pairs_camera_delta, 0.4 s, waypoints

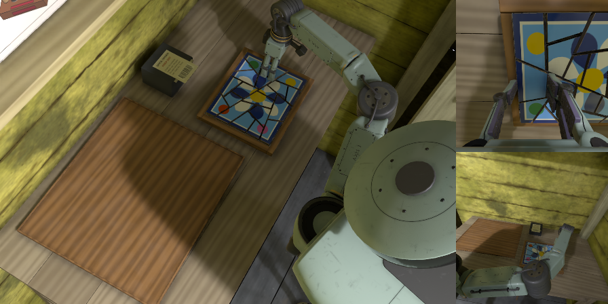R 140 -265 1562, -8 48 87, -48 75 -46, 53. Base. Camera 1267, 9 -48 -87

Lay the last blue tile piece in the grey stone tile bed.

position x=+0 y=+0 z=+0 rotation rx=+0.1 ry=-0.2 rz=-0.5 grip=+15 | base forward=+0 left=+0 turn_left=+0.0
